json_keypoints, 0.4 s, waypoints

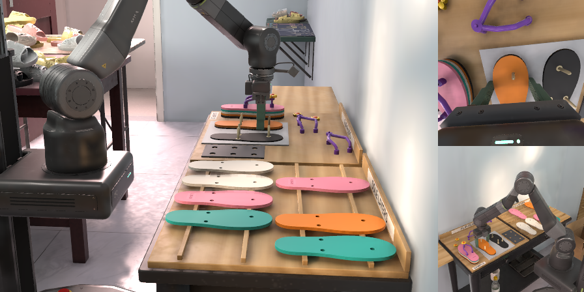R 495 291 32, -1 0 -100, -1 -100 0, 75. Base. Camera 531 -1320 459, -9 95 -30, 100 9 -1
{"arm": {"points": [496.2, 290.4, 152.1, 496.1, 338.2, 32.2, 494.9, 243.3, 32.0]}, "base": [0.0, 0.0, 0.000]}

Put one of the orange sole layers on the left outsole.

{"arm": {"points": [496.7, 289.7, 157.8, 496.7, 345.1, 38.1, 495.3, 235.3, 37.6]}, "base": [0.0, -0.1, 0.000]}
